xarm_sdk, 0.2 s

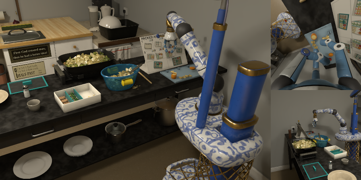R 587 -26 1054, -1 0 -100, 66 -75 -1, 31, tips 0 29 103, 19 11 147, -18 11 147. Base. Camera -853 910 1690, 79 -37 -50, -41 -91 2
arm.set_servo_cartesian([586.5, -26.5, 1054.1, -179.6, 0.2, 41.7])
arm.set_gripper_position(187)
arm.move_thumb(0.0, 28.7, 102.7)
arm.move_index(18.6, 10.9, 147.1)
arm.move_middle(-17.8, 10.6, 146.5)
base.move(0.0, 0.0, 0.0)

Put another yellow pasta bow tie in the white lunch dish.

arm.set_servo_cartesian([586.6, -25.4, 1053.8, -179.6, 0.3, 41.9])
arm.move_thumb(0.0, 28.6, 102.8)
arm.move_index(19.1, 10.7, 147.1)
arm.move_middle(-17.7, 10.6, 146.5)
base.move(-3.4, -8.3, -1.2)
